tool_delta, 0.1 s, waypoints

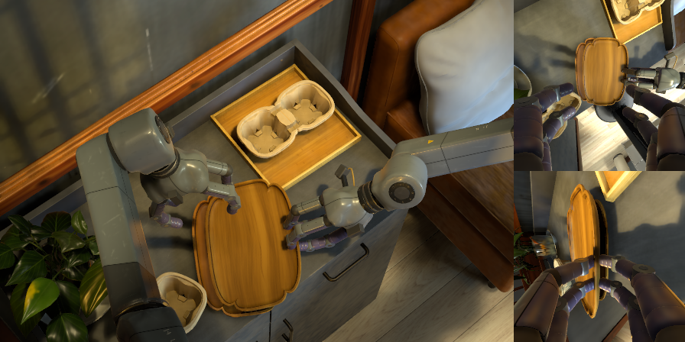R 77 1575 691, -74 66 -12, 66 75 10, 0, tips 22 -11 175, 22 7 175, -22 5 174, -22 -12 175. L -99 1377 665, 29 96 5, 95 -29 14, 86, tips 22 53 176, 22 -52 176, -22 -52 176, -22 52 176. Camera 2431, 0 88 47, 100 0 0

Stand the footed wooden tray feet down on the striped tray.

R501495514520499498500t500524487i500466478m500467480r500535479 L500484551501500498501i500500500m500500500r500500500
